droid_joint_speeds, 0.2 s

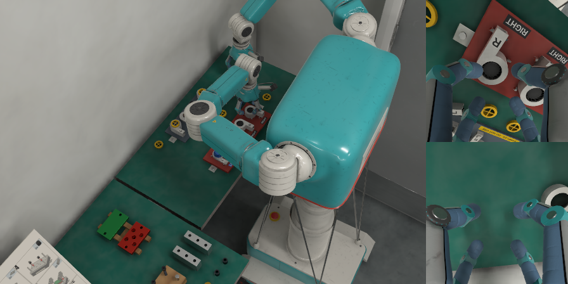R joints 93 56 -114 104 94 -51 29, 439 -255 865, 0 1 -100, 84 54 0, 50, tips 0 -32 123, 32 0 123, 0 32 123, -32 0 123. L joints 81 1 -83 81 -103 81 -101, 333 -106 862, 0 0 -100, -96 28 0, 45, tips 0 30 123, 29 0 123, 0 -29 123, -29 0 123. Torso joints 470. Base. Camera -232 948 2415, 32 -46 -83, -86 -50 -6

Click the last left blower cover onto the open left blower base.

[0.00, -0.29, 0.10, -0.10, 0.00, -0.06, 0.22, 0.60, 0.000, 0.000, 0.000, 0.000, 0.000, 0.000, 0.000, 0.000, 0.000, 0.000, 0.000, 0.000, -0.10, 0.55, 0.01, 0.53, -0.03, 0.02, 0.40, 0.63, 0.000, 0.000, 0.000, 0.000, 0.000, 0.000, 0.000, 0.000, 0.000, 0.000, 0.000, 0.000, -0.001, 0.000, 0.000, 0.00]
